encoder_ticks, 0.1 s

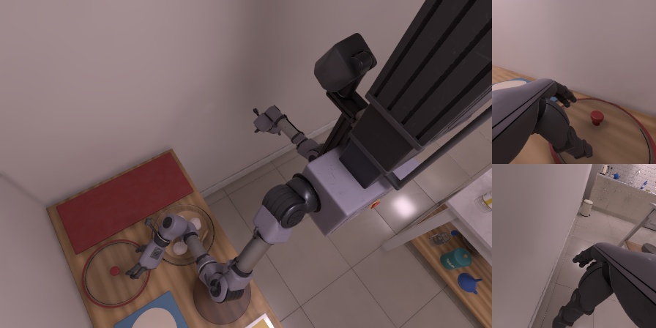R joints 23 -11 65 136 82 -68, 561 -170 824, 31 6 -95, -14 -98 -11, 96, tips 15 -12 123, 26 105 124, 5 106 125, -16 106 122, -40 102 103. L joints -23 41 92 -18 -93 162, 250 685 939, 28 60 -75, 76 -62 -22, 80, tips 15 1 125, 25 -94 125, 5 -94 125, -11 -40 66, -27 -37 59. Torso joints 567. Base. Camera -132 549 2242, 35 -32 -88, -54 -84 8
2309,1926,2788,3597,2976,1279,96,15,-12,123,26,105,124,5,106,125,-16,106,122,-40,102,103,1788,2514,3089,1845,984,3889,80,15,1,125,25,-94,125,5,-94,125,-11,-40,66,-27,-37,59,567,0,0,2048

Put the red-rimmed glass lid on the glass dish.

2308,1926,2789,3597,2976,1279,96,15,-12,123,26,105,124,5,106,125,-16,106,122,-40,102,103,1819,2532,3000,1838,1048,3887,80,15,1,125,25,-94,125,5,-94,125,-11,-40,66,-27,-37,60,567,0,0,2048
